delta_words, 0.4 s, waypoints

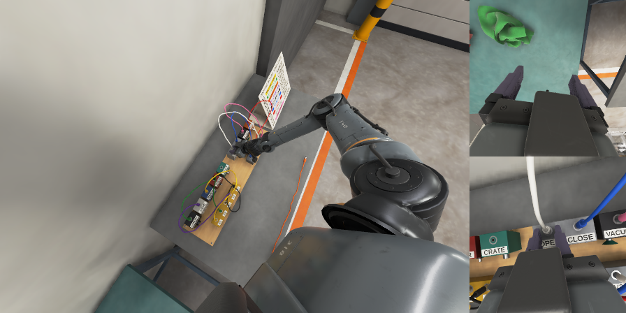R -8 880 393, -54 79 30, 48 0 88, 28. L -447 754 -495, 0 100 0, 71 0 71, 94. Base. Head -45 68. Camera 976, 0 93 37, 100 0 0

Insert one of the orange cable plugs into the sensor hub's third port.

R right 15 up 23 near 10 close 1 L right 0 B500500500
